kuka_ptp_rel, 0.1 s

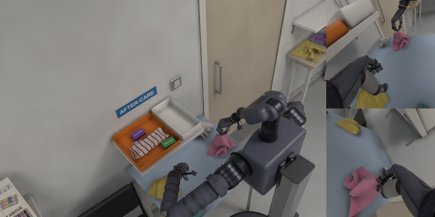R joints 27 51 -55 96 60 -36 -12, 498 -213 133, 5 4 -100, 71 70 6, 2, tips 16 40 123, 21 57 125, 4 57 125, -12 52 122, -27 55 110. L joints 26 69 -61 115 71 -29 -1, 403 205 193, -8 -21 -97, -74 67 -9, 43, tips 15 -18 124, 21 -76 125, 4 -76 125, -13 -77 122, -28 -79 109. Torso joints 880. Base. Camera -385 778 1763, 60 -37 -71, -63 -77 -13

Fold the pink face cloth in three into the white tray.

R: PTP_REL {A1 1.14, A2 1.56, A3 -0.05, A4 2.24, A5 2.28, A6 -2.16, A7 -1.69}
R: GRIP(0.0)
